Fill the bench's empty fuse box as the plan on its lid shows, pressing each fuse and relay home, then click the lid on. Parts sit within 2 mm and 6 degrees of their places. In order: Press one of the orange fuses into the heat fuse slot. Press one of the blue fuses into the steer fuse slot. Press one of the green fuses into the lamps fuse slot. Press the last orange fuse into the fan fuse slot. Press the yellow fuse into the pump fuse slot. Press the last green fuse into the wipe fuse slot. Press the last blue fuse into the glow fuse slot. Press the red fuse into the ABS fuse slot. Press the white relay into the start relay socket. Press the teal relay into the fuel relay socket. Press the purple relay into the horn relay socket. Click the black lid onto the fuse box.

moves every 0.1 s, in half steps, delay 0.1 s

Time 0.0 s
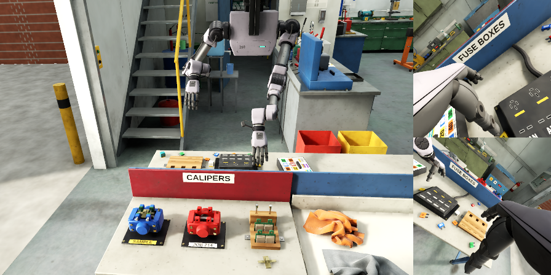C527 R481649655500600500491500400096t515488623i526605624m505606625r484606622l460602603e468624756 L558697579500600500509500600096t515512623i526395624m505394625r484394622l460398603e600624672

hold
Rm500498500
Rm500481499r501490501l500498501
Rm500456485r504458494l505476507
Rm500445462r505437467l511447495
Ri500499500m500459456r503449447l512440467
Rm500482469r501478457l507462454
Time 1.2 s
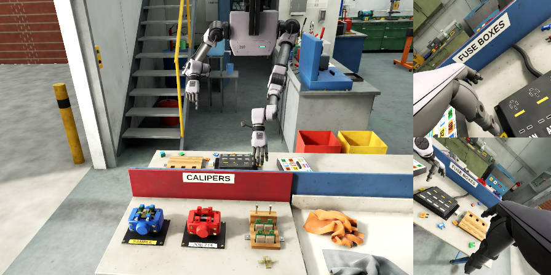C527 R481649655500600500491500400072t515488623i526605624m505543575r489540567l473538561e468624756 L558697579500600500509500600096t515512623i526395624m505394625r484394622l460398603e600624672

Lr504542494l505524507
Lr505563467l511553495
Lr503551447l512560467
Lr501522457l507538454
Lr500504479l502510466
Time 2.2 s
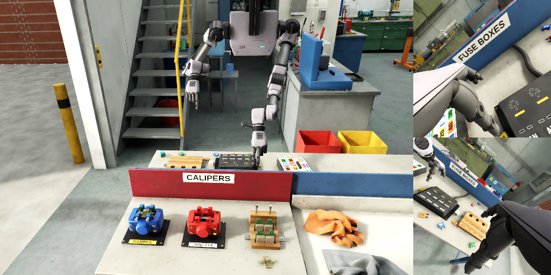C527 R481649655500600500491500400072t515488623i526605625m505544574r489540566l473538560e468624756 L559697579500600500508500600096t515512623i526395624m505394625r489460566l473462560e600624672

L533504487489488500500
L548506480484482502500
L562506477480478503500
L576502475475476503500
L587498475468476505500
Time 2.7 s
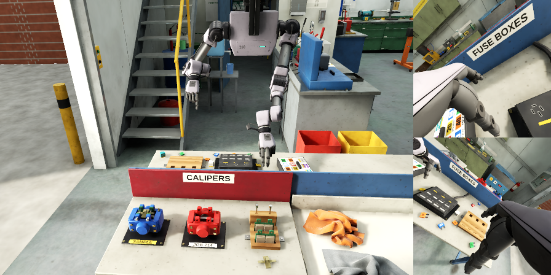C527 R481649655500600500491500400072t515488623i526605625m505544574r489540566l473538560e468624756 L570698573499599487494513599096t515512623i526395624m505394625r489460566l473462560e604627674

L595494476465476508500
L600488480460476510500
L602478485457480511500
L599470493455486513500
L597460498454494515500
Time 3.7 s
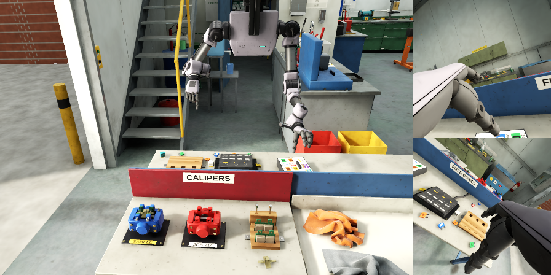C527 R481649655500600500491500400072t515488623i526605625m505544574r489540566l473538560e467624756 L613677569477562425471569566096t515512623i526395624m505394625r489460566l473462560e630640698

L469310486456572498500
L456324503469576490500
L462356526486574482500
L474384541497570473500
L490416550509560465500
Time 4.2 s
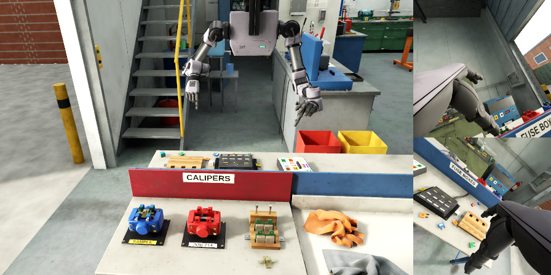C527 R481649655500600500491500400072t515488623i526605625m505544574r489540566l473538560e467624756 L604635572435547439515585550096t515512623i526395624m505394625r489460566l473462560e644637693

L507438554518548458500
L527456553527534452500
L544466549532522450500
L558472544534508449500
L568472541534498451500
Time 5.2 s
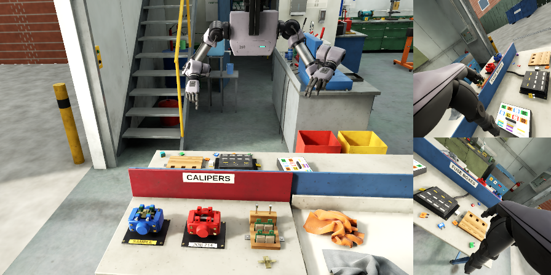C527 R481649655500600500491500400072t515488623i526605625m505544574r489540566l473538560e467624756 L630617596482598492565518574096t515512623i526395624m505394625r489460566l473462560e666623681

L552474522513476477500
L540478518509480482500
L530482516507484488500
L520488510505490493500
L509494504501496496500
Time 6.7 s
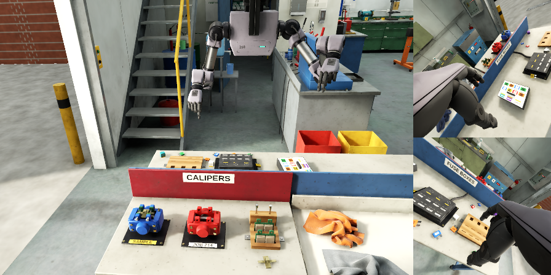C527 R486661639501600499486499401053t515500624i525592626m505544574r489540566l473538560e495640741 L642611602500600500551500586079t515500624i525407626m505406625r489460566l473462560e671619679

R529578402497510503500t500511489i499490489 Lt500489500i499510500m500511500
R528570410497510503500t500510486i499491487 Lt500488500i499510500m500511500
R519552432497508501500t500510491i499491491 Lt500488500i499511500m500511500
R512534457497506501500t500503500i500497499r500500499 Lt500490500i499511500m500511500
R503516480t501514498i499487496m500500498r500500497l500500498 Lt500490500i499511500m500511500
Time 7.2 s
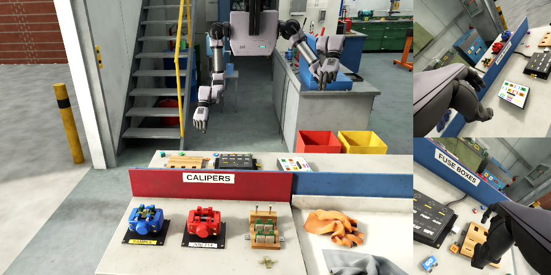C527 R493678617500600497478497402028t515517610i524576610m505544574r489540566l473538560e516643721 L643611602500600500551500586045t515483624i523423626m505424625r489460566l473462560e671619679

Rt500500498i500499499m500500501r500501500l500499500 Lt500491500i499506500m500510500
Rt500499497i500500498m500500501r500500501l500500501 Lt500491500i499506500m500505500
R497500501t500498499i500502500m500500501l500500501 Lt500497500i500505500m500504500
Rt500499500i500501500 Li500502500m500501500
Lt501491497i499507498m500506498r500500499l500500499
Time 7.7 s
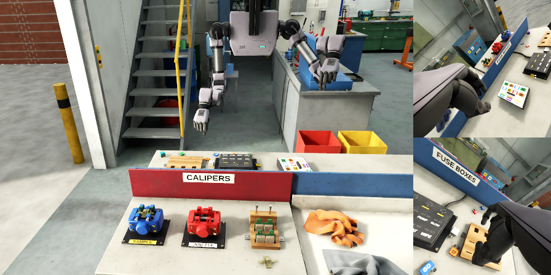C527 R493679616500600496478496403023t516520609i523572609m505543574r489540566l473538560e518643719 L642611602500600500551500586023t515472624i522435626m505435625r489460566l473462560e671619679

R500504500t500499500 L500504500t500499500i500501500m500501500r500499500l500501500
R500514500e499514502 L500514500t500491497i500505498m500505498r500500499l500500499e500514500
R500528500e499530502 L500530500t499503501i500498500m500498501r500500501l500500501e501530498
R499542502e499544502 L499544502e500542500
R500552500e499546502 L500552500i500497501e499548504
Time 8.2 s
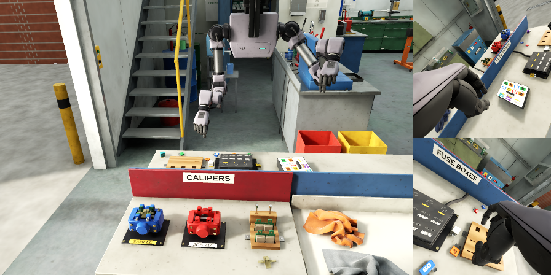C527 R493683616500600496478496403024t516520609i523573609m505544574r489540566l473538560e518645719 L642615602500600500551500586014t515467623i522438624m505438625r489460566l473462559e671622679

R500558500e499546502 L500556500t500502501e498550506
R500548500e499544502 L500548500e499546502
R500544500e499544502 L500544500e500544500
R500542500e499542502 L500542500e500542500
R500542500e500542500 L500542500e500542500
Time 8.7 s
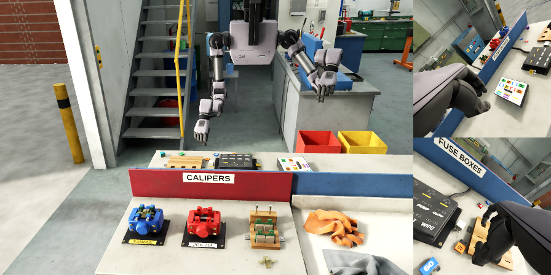C527 R493696616500600496478496403024t516520609i523573609m505544574r489540566l473538560e518657719 L642628602500600500551500586020t515471624i522436625m505436625r489460567l473462560e671634680

R500542500e500544500 L500542500e501542498
R500542500e500544500 L500540500e501542498
R500542500e500544500 L500542500e501544498
R500534500e500544500 L500534500e502538494
R500520500e500532500 L500520500e501526492
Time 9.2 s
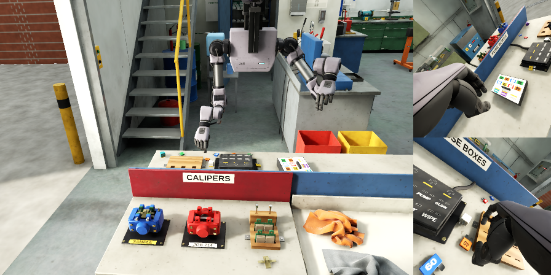C527 R493707616500600496478496403024t516520609i523573609m505544574r489540566l473538560e518668719 L642639602500600500551500586020t515471624i522436625m505436625r489460567l473462560e671645680

R501506498
hold
hold
hold
hold
R499508502498494499500t500497500i500503500
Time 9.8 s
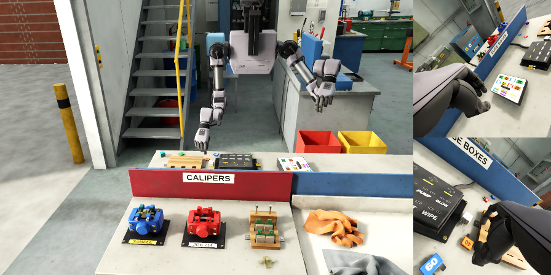C527 R493709616500600496478496403024t516520609i523573609m505544574r489540566l473538560e518672719 L642641602500600500551500586020t515471624i522436625m505436625r489460567l473462560e671648679

R500514504498486499500t500496500i501504500
R502518507500482500500
R502520505500482500500i500502500
R501526503500486500500
R499534502
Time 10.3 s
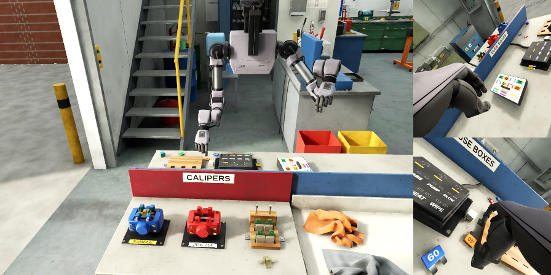C527 R493712617500600495490495401029t516516609i524577609m505544574r489540566l473538560e515672721 L642641602500600500551500586020t515471624i522436625m505436625r489460567l473462560e671648679

R502544501
R502550501
R500542500
R500526500
R500512500
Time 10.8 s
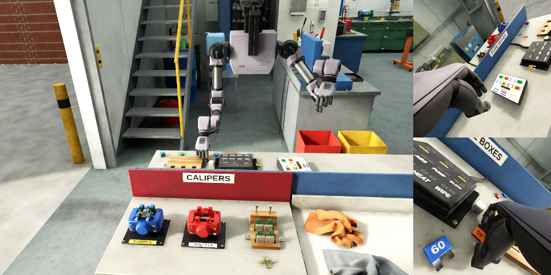C527 R493723617500600496491496400030t516516609i524577609m505544574r489540566l473538560e514672721 L642641602500600500551500586020t515471624i522436625m505436625r489460567l473462560e671648679

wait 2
Rt500503500i500497500
Rt500504500i500495500
hold
Rt500505500i500495500
Rt500505501i500495500
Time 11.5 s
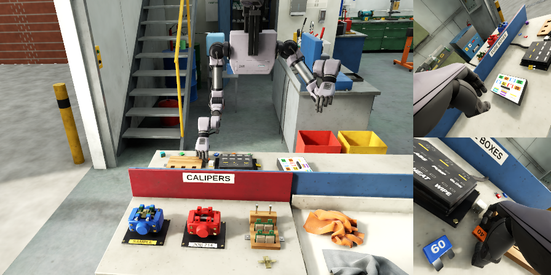C527 R493723617500600495491495400025t516518608i523573609m505544574r489540566l473538560e514672721 L642641602500600500551500586020t515471624i522436625m505436625r489460567l473462560e671648679

Ri500495500
R500502500t500503501i500495500
Rt500499500i500499500
Rt500502499i500498499m500500498r500500498l500500498
Rm500500497r500500497
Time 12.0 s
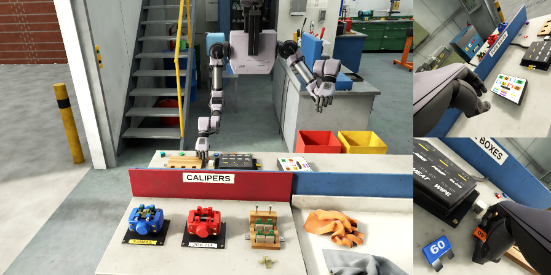C527 R493723617500600495491495401018t516522608i523567609m505544574r489540566l473538560e514672721 L642641602500600500551500586020t515471624i522436625m505436625r489460567l473462560e671648679

R500502504t501505499i500495498m500500497l500500497
R503500508t501505500m500500497r500500497
R504500512t500503500i500496499m500500497r500500497l500500498
R506498517t500503500i500497500m500500497l500500498
R507498522t500503500i500497500m500500497r500500497l500500498
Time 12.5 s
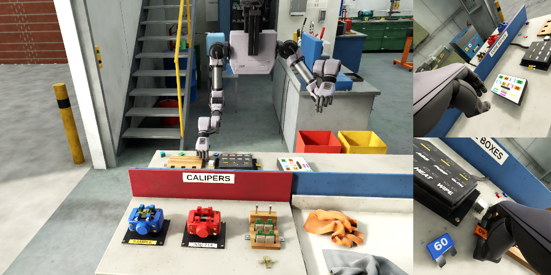C527 R494724618500600495491495400011t516527607i522563608m505544570r489540562l473538556e514672723 L642641602500600500551500586020t515471624i522436625m505436625r489460567l473462560e671648679

R507500526t500504499i500496499m500500497l500500498
R505502521t500505499i499495499m500500497r500501497l500501498
R504502517m500500497l500501498
R503500510t501505499r500501498l500501498
Ri499495499m500501498r500501499
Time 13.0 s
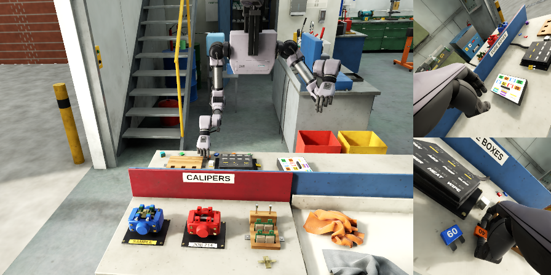C527 R495723623500600495491495401009t515529608i522561608m505544565r488541558l473538553e516673728 L642641602500600500551500586020t515471624i522436625m505436625r489460567l473462560e671648679

Rt501506498r500501499l500501499
Ri499494498r500501499
hold
Rt501503499i500497499
Rt501500500i500500501r500500501
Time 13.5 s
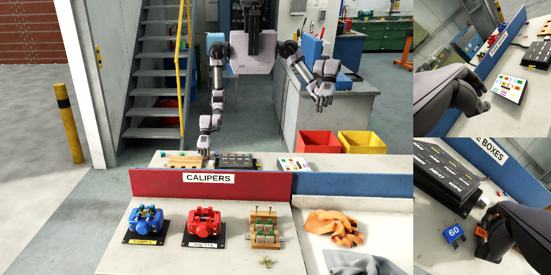C527 R495723624500600495491495401009t515529608i522561609m505545563r488542556l472539551e516673729 L642641602500600500551500586020t515471624i522436625m505436625r489460567l473462560e671648679

R499498502t500499500i500501500
R499496502t500499500
R500486500t500499500i500501500
R501470498t500498500i500501500
R501466498500494500500t500495500i501506499m500500501r500499500l500499501
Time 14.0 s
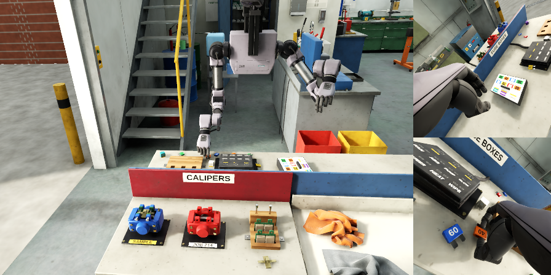C527 R495721624500600495491495400012t515527608i522562609m505545563r488542557l472539551e516673729 L642641602500600500551500586020t515471624i522436625m505436625r489460567l473462560e671648679

R500476500500482500500t500492501i501510500m500499505r500498504l500499504
R500488500500466500500t500490501i501512500m500500506r500499505l500499505
R501492498500448500500t500492501i501510501m500500506r500499506l500499505
R501494498502436501500t500496499m500500506r500499505l500499504
R501494498502434501500m500499505r500499504
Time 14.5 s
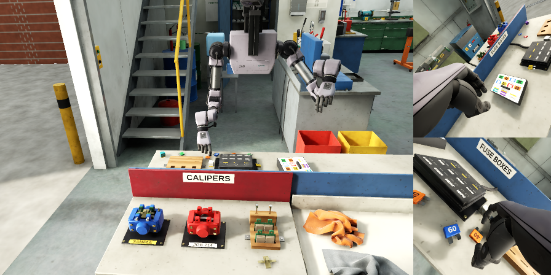C527 R495717624501600496519496402030t515515609i524576610m505544570r489540563l473538557e509673728 L642641602500600500551500586020t515471624i522436625m505436625r489460567l473462560e671648679

R501494498502434501500l500500502
R501494498502434501500
R501492498502434501500
R503492499502432501500
R503492499502432501500
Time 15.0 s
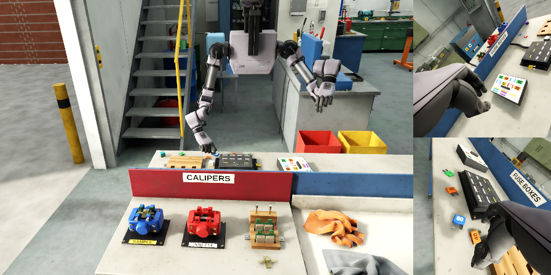C527 R496715624501600498570498429030t515515608i524578610m505543574r489540566l473538559e495670720 L642641602500600500551500586020t515471624i522436625m505436625r489460567l473462560e671648679

R501494498502434501500
R501494498502436501500
R503494499502438501500
R503494499502448501500
R503496499502466501500
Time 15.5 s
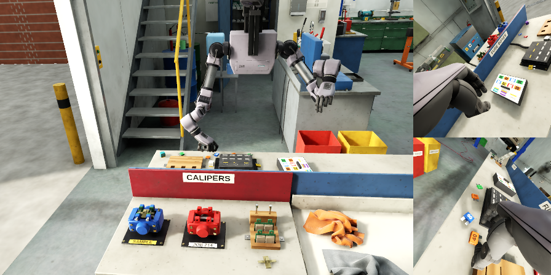C527 R496713624500600499598499479030t515515608i524578610m505543574r489540566l473538560e491666705 L642641602500600500551500586020t515471624i522436625m505436625r489460567l473462560e671648679

R500498500502480501500
hold
hold
hold
R497500497500512500500t500502500i500498500
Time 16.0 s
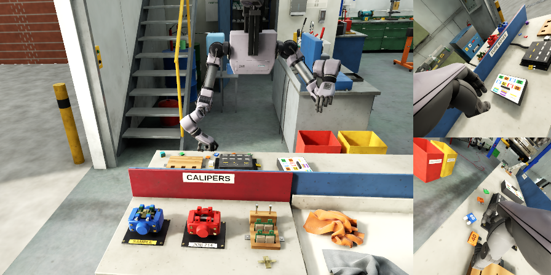C527 R496713624500600500600500491030t515515608i524578610m505543574r489540566l473538560e492664699 L642641602500600500551500586020t515471624i522436625m505436625r489460567l473462560e671648679

R494500493500526500500t500501500i500499500
R492502493502536501500t501504500i500497499m500500499r500500499l500500499
R492502493500538500500t500501500i500499500m500500501r500500501l500499500
R496512494500526500500t500502500l500500501
R496524499500512500500t500504500i500497500m500500499r500501500l500500499
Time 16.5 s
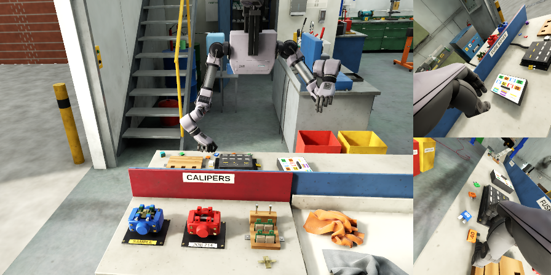C527 R495713622500600500594500467026t516518608i524575609m505543574r489540566l473537559e491665703 L642641602500600500551500586020t515471624i522436625m505436625r489460567l473462560e671648679

R500542500500504500500t500501500i500499500m500501500l500501500
R500548500t500502500i500498500
R502542501t500499500i500501500m500500501r500500501l500500501
R501526498i500500501
Ri500501500
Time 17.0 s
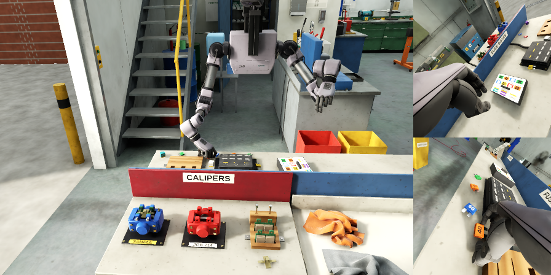C527 R495723622500600501593500464024t516520608i523574610m505544574r489540566l473538560e492666704 L642641602500600500551500586020t515471624i522436625m505436625r489460567l473462560e671648679

R498504499
Ri500501501
hold
Rt500502501i500499501 L498500499
Rt500505501i500496501 L488506498500502504500
L477512493500506506500
Ri500496500 L461518490498508510500
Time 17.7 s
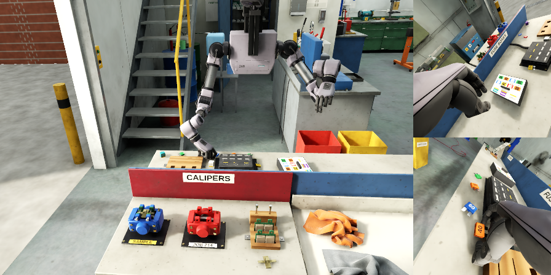C527 R495724622500600500593500465022t516521608i523572609m505544575r489540566l473538560e493666703 L641641602499600500552501586020t515471624i522436625m505436625r489460567l473462560e670649679

Ri500496500 L449524487497510514500
Ri500496500 L443528487496512516500
Rt500501500i500496501 L443528487496514516500
Rt500502500i500496500 L443526487496514516500
Rt500501500i500499500m500500499r500500499l500500499 L443528487496512516500
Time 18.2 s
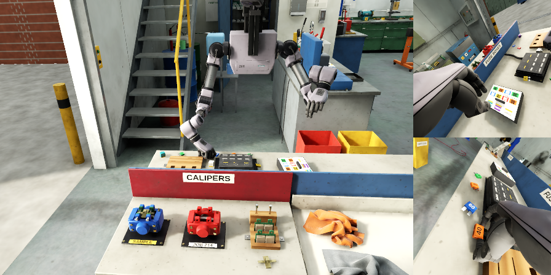C527 R494724622500600501593500464016t516524608i523566609m505544575r489540566l473538560e493666703 L629647599488599498559509580020t515471624i522436625m505436625r489460567l473462560e659655678

R499498502t500505498i500496498m500500497r500500497l500500498 L441528486498512516500
R499492502t500508498i499493497l500500497 L444528485496512516500
R503472499501502498500m500500497r500500497 L442528484496512516500
R508454495503504497500t501509498i499490497m500500497r500500497l500500498 L442528484496512516500
R531450480515516493500t502510497i499490496m500500497r500500497l500500498 L442526484496514516500
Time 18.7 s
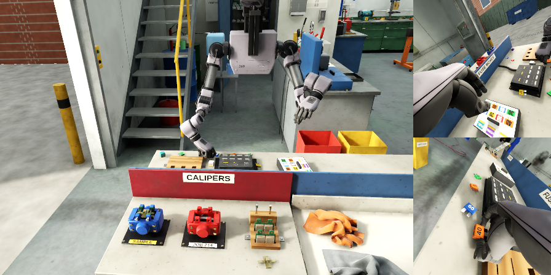C527 R495721622500600501593500464013t515526608i523565609m505544571r489540563l473538557e492666704 L613654595474596498566520573020t515471624i522436625m505436625r489460567l473462560e646660678

R559456463528528487500m500500497r500500497l500500498 L442528484496514516500
R582460448538536485500m500500497r500500497l500500498 L444526483496512516500
R590458442543542482500m500500497l500501498 L442528484498512516500
R593460441546544481500m500500497r500501497l500501498 L442528484498512516500
R592462445544542480500 L444528485496512516500
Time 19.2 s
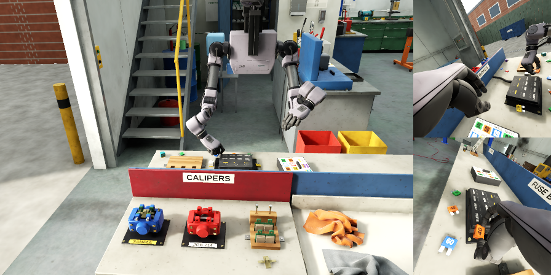C527 R510710613514596524582503442013t515526608i522564609m505544567r489541559l473538554e502663691 L598661591460592499570531564020t515471624i522436625m505436625r489460567l473462560e635661677

R594462444544544480500m500501497l500501498 L443530487495512518500
R590462444543544482500r500501499 L444528485496512516500
R592462445546544481500 L442528484496512516500
R592462445546544481500 L442528484496512516500
R591464447544544480500 L446528486496512516500
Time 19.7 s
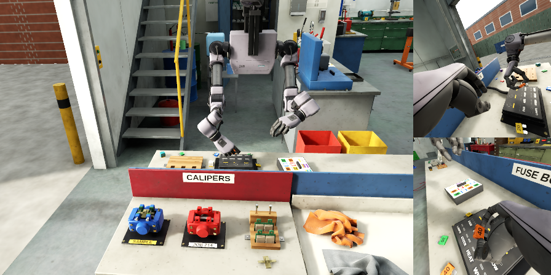C527 R535699600543576548556519420013t515526608i522564609m505545563r488542556l472539551e513653674 L582668587448585502572543555020t515471624i522436625m505436625r489460567l473462560e626660675

R590466449544544480500 L449528489497510514500
R582468452541542483500 L455528489498508510500
R573472459535536486500 L457536494500504506500
R551482472523526490500 L462540498499502504500
R529488485513516494500 L464544504
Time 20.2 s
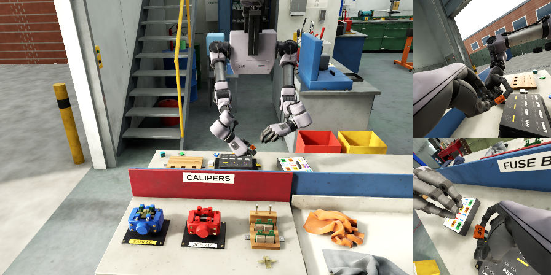C527 R558690588572548551531544416013t515526608i522564609m505545563r488542556l472539551e522643664 L569676584439579505571551548020t515471624i522436625m505436625r489460567l473462560e619658671

R511496494 L473534503
R503498497503502499500 L484522502
R500500500
hold
L500500500
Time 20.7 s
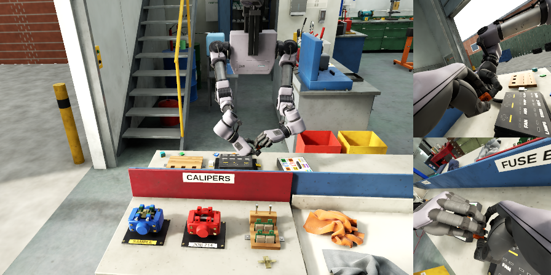C527 R562688585577542549526549417013t515526608i522564609m505545563r488542556l472539551e523641663 L563683584439579504571552548020t515471624i522436625m505436625r489460567l473462560e616658672

hold
L500500500t500498500i500501500m500502500
L500500500504502501500t500494500i500504500m500505500
L500502500506504502500i500504500m500505500
Lt500495500i500505500m500505500
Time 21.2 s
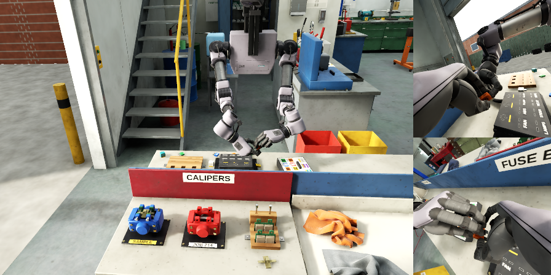C527 R562688586577542549526549417013t515526608i522564609m505545563r488542556l472539551e523641663 L563683585438578506571552548014t515467625i522438625m505439625r489460567l473462560e616658671

Lt500495500i500505500m500505500
Lt500500499i500505500m500505500
R500500500 Lt500501500i500505500m500505500
Lt501493498i500502499m500503498r500500499l500500499
Lt502481494i500506497m500506496r500500497l500500498
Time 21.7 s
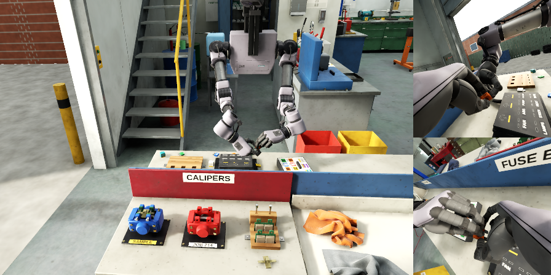C527 R562688586577542549526549417013t515526608i522564609m505545563r488542556l472539551e523641663 L563683584438578507571552548007t515467625i521444626m505445626r489460567l473462560e616657670

Lt503471489i499510495m500510494l500500497
Lt504470487i499513494m500513493r500500497
Lt504472488r500500497l500500498
Lr500500497l500500498 B498493494
Lr500500497l500500498 B493482483
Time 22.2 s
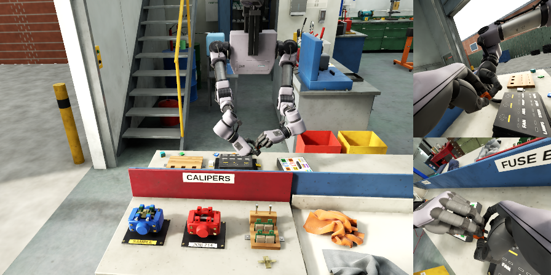C527 R562688585577542549526549417013t515526608i522564609m505545563r488542556l472539551e523641663 L563683584438578507571552548003t515462624i521444625m505445625r489460562l473462557e616657670

Lr500500497l500500498 B487469470
B482457458
Lr500499497l500499498 B479448450
B476442445
Rt503510497r500501500l500501499 B474440442
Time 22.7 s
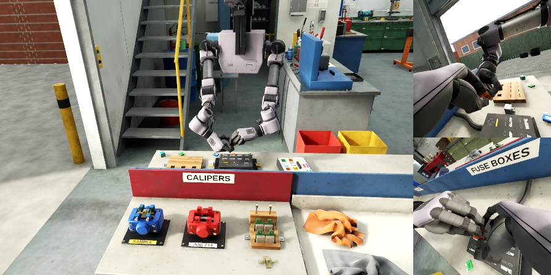C527 R524688598582542538515549414013t515526608i522564609m505545563r488542556l472539551e500641677 L525683597440578516577552538003t515462624i521444625m505445625r488459558l473462554e593657674

Lr500499499l500499498 B474440442
L501500503502500501500 B476444445
B479450451
B483459460
B488470471
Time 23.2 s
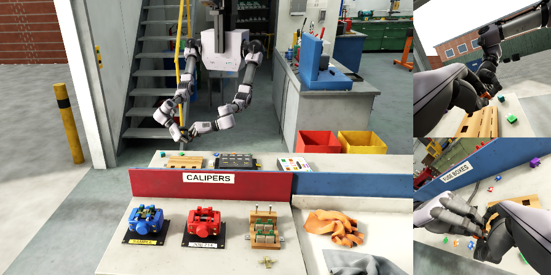C527 R471688626588542521498549413014t516526608i522564609m505545563r488543556l472540551e462641709 L472683625444578528583552523003t515462624i521444625m505445625r488458556l472461551e553657687

B493483483
hold
hold
hold
hold
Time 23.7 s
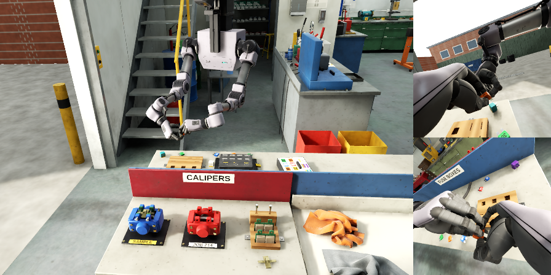C527 R462688633589542518494549413014t516526608i522564609m505545563r488543556l472540551e453642719 L462683632445578530584552519003t515463624i521444625m505445625r488458556l472461551e542657693

hold
L500500500
hold
hold
R503498499t501506498i499494498 L502498501
R501494498t500501500i500499500 L505494498
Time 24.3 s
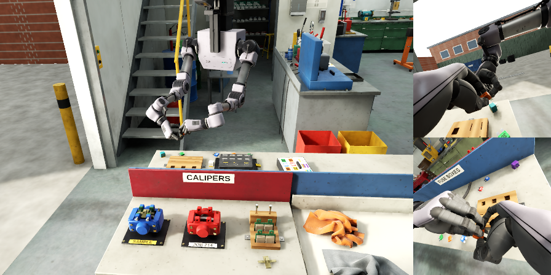C527 R462688633589542518494549413014t516526608i522564609m505545563r488543556l472540551e453641719 L462683632445578530583552519003t515462624i521444625m505445625r488458556l472461551e542657693

R493492497t500499500i500501500 L508486495
R477490498 L516480491
R453494512503506510500t500499499i500501499 L528478487500492496500
R433500530503512520500t500498500i500503500m500499502r500499502l500499502 L544486485502482490500
R418512557507520533500t500494500i501507500m500499506r500499505l501498505 L569504481503466482500
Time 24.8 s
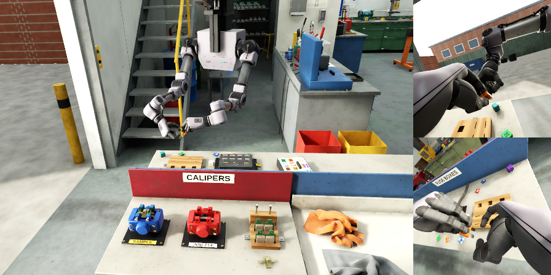C527 R455686634587546516490549414016t516524608i523566609m505545563r488543556l472540551e451641720 L466679629445579528584550522003t515462624i521444625m505445625r488458556l472461551e545658693

R406520573508526541500t500495500i501507500m500498507r500499505l501497506 L588516478503450475500
R400524582510528547500t500497500m500499507r500499505l500498505 L599522476502440471500
R397526585509528549500m500500505r500499504l500500504 L602522475503438469500
R396526582511528549500m500501504r500498504 L603522471504438467500
R399526579509528549500l500500502 L599522471503440469500
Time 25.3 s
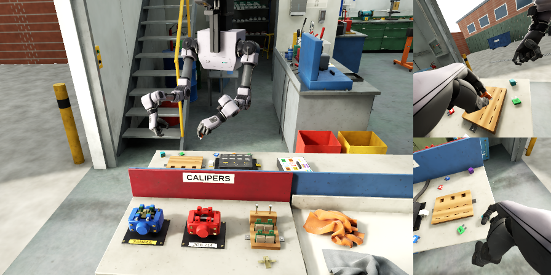C527 R430692652566575502453544423024t516519608i523573609m505543572r489541564l473538558e453657736 L490683623457590508574530560003t515462624i521444625m505445625r488458556l472461551e555666705

R401528580509528549500r500499502 L599524471504438467500
R400528582509528549500 L599524471502438467500
R399528579511528549500 L599524471502438467500
R402528576511528549500 L595524470501442468500
R406528573510528547500 L585524473502448471500
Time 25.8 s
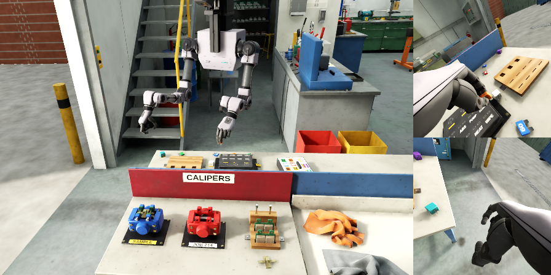C527 R403700672529596497421522443024t516519608i523573609m505544574r489540566l473537559e454665751 L517690615482598494537512592003t515462624i521444625m505445625r488458556l472461551e557669713

R414528568508526541500 L568526479503458475500
R433532552507518533500 L542536486502472484500
R459534534504512523500 L520544493502486490500
R482528514 L507540498
R494518504 L503524499499498497500
